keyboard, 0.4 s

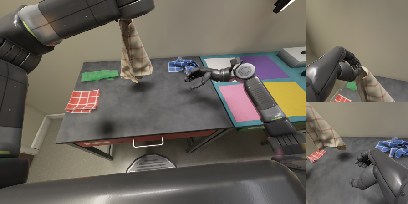R 187 437 402, -77 57 -29, -35 0 94, 47, tips 15 16 124, 21 77 125, 4 78 126, -12 78 121, -27 80 109. L -100 167 462, -5 81 58, 62 48 -62, 0, tips 14 -42 123, 21 -57 125, 4 -57 125, -13 -52 122, -28 -53 110. Base. Head -5 56. Camera 1411, 0 84 55, 100 0 0

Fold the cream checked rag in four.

R> x1 L> a3 w3 q4 l1 x1
